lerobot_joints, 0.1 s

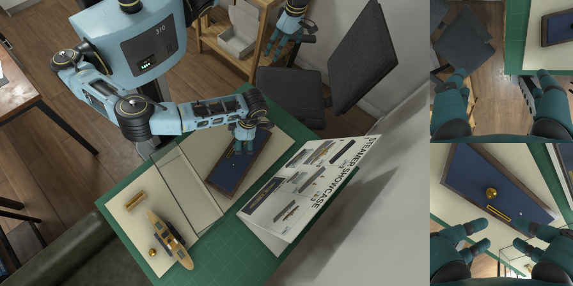R joints 96 -1 -101 64 101 -88 103, 491 39 940, -6 -8 -100, 77 -64 0, 35, tips 19 -26 110, 19 25 110, -19 25 110, -19 -25 110. L joints 148 81 -126 116 106 -105 124, 378 366 1083, 0 0 -100, 0 -100 0, 112, tips 19 66 131, 19 -66 131, -19 -66 131, -19 66 131. Torso joints 683. Base. Camera 702 -278 1687, -32 30 -90, 69 72 0
{"right_j1.pos": 95.9, "right_j2.pos": -0.7, "right_j3.pos": -100.9, "right_j4.pos": 64.2, "right_j5.pos": 101.1, "right_j6.pos": -88.1, "right_j7.pos": 103.4, "right_grip.pos": 31, "right_thumb_x.pos": 18.5, "right_thumb_y.pos": -25.6, "right_thumb_z.pos": 109.8, "right_index_x.pos": 18.6, "right_index_y.pos": 25.4, "right_index_z.pos": 109.6, "right_middle_x.pos": -18.6, "right_middle_y.pos": 25.3, "right_middle_z.pos": 109.7, "right_ring_x.pos": -18.6, "right_ring_y.pos": -24.8, "right_ring_z.pos": 109.5, "left_j1.pos": 147.8, "left_j2.pos": 81.3, "left_j3.pos": -126.4, "left_j4.pos": 115.6, "left_j5.pos": 106.3, "left_j6.pos": -105.5, "left_j7.pos": 123.9, "left_grip.pos": 100, "left_thumb_x.pos": 18.6, "left_thumb_y.pos": 66.1, "left_thumb_z.pos": 131.1, "left_index_x.pos": 18.6, "left_index_y.pos": -66.1, "left_index_z.pos": 131.0, "left_middle_x.pos": -18.6, "left_middle_y.pos": -66.1, "left_middle_z.pos": 131.0, "left_ring_x.pos": -18.6, "left_ring_y.pos": 66.1, "left_ring_z.pos": 131.0, "t1.pos": 683.0, "forward.pos": 0.0, "left.pos": 0.0, "turn_left.pos": 0.0}

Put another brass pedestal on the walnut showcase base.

{"right_j1.pos": 101.1, "right_j2.pos": 11.9, "right_j3.pos": -100.0, "right_j4.pos": 74.7, "right_j5.pos": 103.0, "right_j6.pos": -91.6, "right_j7.pos": 93.2, "right_grip.pos": 31, "right_thumb_x.pos": 18.5, "right_thumb_y.pos": -25.8, "right_thumb_z.pos": 109.7, "right_index_x.pos": 18.6, "right_index_y.pos": 26.0, "right_index_z.pos": 109.5, "right_middle_x.pos": -18.6, "right_middle_y.pos": 25.4, "right_middle_z.pos": 109.6, "right_ring_x.pos": -18.6, "right_ring_y.pos": -24.5, "right_ring_z.pos": 108.9, "left_j1.pos": 147.9, "left_j2.pos": 81.1, "left_j3.pos": -126.2, "left_j4.pos": 115.5, "left_j5.pos": 106.5, "left_j6.pos": -105.7, "left_j7.pos": 123.9, "left_grip.pos": 100, "left_thumb_x.pos": 18.6, "left_thumb_y.pos": 66.1, "left_thumb_z.pos": 131.1, "left_index_x.pos": 18.6, "left_index_y.pos": -66.1, "left_index_z.pos": 131.0, "left_middle_x.pos": -18.6, "left_middle_y.pos": -66.1, "left_middle_z.pos": 131.0, "left_ring_x.pos": -18.6, "left_ring_y.pos": 66.1, "left_ring_z.pos": 131.0, "t1.pos": 681.1, "forward.pos": 0.0, "left.pos": 0.1, "turn_left.pos": 0.0}
